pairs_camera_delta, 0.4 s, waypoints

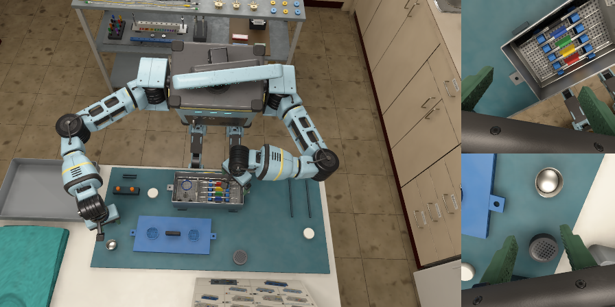R -471 278 1248, -5 48 87, -89 37 -26, 55. L 17 115 1285, -6 48 88, -69 -65 31, 110. Base. Camera 1358, 5 -48 -88

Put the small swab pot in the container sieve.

R: position x=-1 y=+60 z=-6 rotation rx=-1.9 ry=+12.0 rz=+22.2 | L: position x=+107 y=-31 z=-20 rotation rx=-1.8 ry=+12.2 rz=+22.2 | base forward=+0 left=+0 turn_left=+0.0
